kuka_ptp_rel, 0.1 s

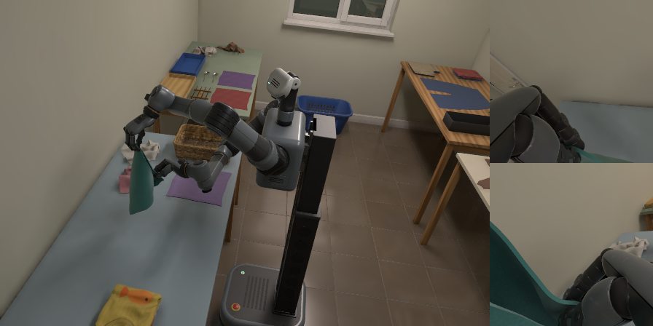R joints 45 5 -70 93 -25 -100 156, 563 128 1058, 77 40 -49, 49 -87 5, 0, tips 17 37 125, 24 52 125, 6 50 125, -13 47 121. L joints 138 60 -123 109 93 -81 113, 606 193 1243, 6 3 -100, -63 -78 -6, 0, tips 12 -37 123, 23 -47 124, 6 -52 126, -13 -48 121. Torso joints 712. Base. Camera 62 1423 2098, 7 -82 -57, -98 -15 9

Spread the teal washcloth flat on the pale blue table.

R: PTP_REL {A1 -0.12, A2 1.18, A3 0.62, A4 1.93, A5 1.38, A6 0.31, A7 -2.70}
L: PTP_REL {A1 0.25, A2 2.28, A3 -0.30, A4 1.86, A5 -1.27, A6 1.53, A7 -0.51}
